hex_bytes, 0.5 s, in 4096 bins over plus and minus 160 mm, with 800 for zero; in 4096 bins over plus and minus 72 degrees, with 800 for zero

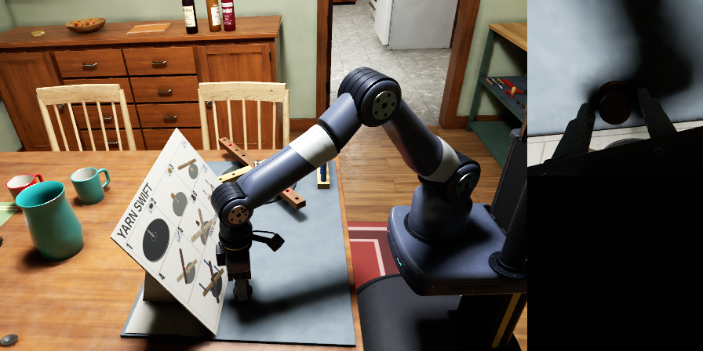R -90 690 630, 0 100 0, 9 0 -100, 50. Base. Camera 721, -3 54 84, 100 6 0

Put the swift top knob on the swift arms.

8047FF8097FE8047FFFFF800800800
